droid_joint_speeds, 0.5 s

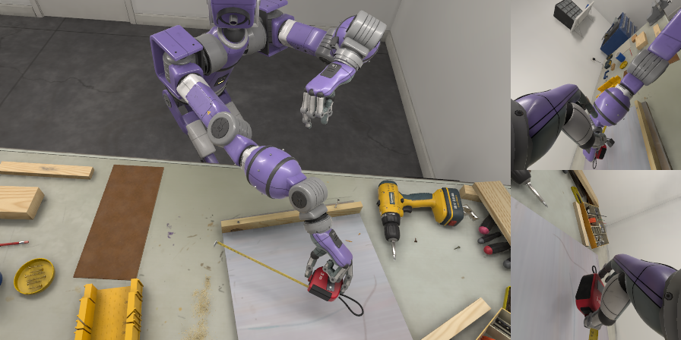R joints 118 13 -47 23 30 -51 -19, 827 -293 120, 24 -49 -84, 94 32 9, 48, tips 10 4 124, 17 89 125, 6 45 63, -10 43 55. L joints 134 0 -43 54 90 -86 -46, 581 -122 363, 29 -24 -93, 15 97 -20, 20, tips 15 -22 124, 15 -71 126, 6 -43 74, -10 -40 66. Torso joints 300. Camera 923 -647 951, -44 42 -79, 66 75 4

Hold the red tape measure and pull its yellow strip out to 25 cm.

[-0.34, 0.16, -0.01, 0.40, -0.12, 0.03, 0.24, 0.66, 0.000, 0.000, 0.000, 0.000, 0.000, 0.000, 0.000, 0.000, 0.000, 0.000, 0.000, 0.000, 0.00, 0.00, 0.00, 0.01, 0.00, 0.00, 0.00, 0.79, 0.000, 0.000, 0.000, 0.000, 0.000, 0.000, 0.000, 0.000, 0.000, 0.000, 0.000, 0.000, 0.000]
